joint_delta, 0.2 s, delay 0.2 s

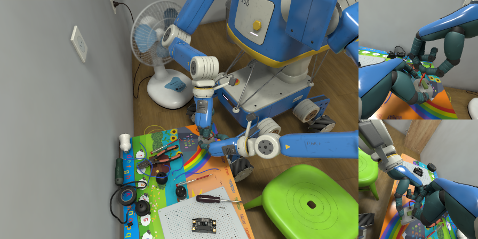R joints 41 11 -63 108 26 -79 41, 384 168 306, -11 4 -99, 70 72 -5, 0, tips 18 40 107, 19 51 109, 6 45 63. L joints -6 69 -43 120 -3 -2 114, 387 166 263, 3 -82 -57, -100 -4 0, 26, tips 14 -18 124, 15 -73 125, 6 -45 63. Torso joints 179. Base. Camera 609 566 950, -20 -60 -77, -90 43 -11

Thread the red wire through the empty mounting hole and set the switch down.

R500501506504507499500500t500505497i501495497m500500500 L500500500500500500500484t501488498i501511498m500500500 B500500500
